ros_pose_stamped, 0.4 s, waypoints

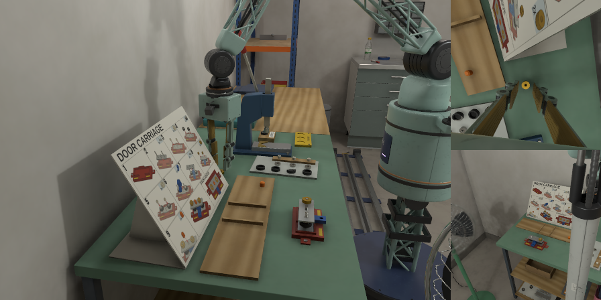R 752 343 849, 0 0 -100, 92 -38 0, 42. Base. Camera 505 1465 1338, 19 -91 -36, -98 -20 -1
pose: {position: {x: 0.7515, y: 0.3433, z: 0.8494}, orientation: {x: -0.831, y: -0.556, z: 0.001, w: 0.000}}
gripper: {position: 0.0418}
base: {forward: 0.0000, left: 0.0000, turn_left: 0.000}

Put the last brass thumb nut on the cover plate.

pose: {position: {x: 0.7526, y: 0.3437, z: 0.8322}, orientation: {x: -0.832, y: -0.555, z: 0.001, w: 0.000}}
base: {forward: 0.0000, left: 0.0001, turn_left: 0.000}
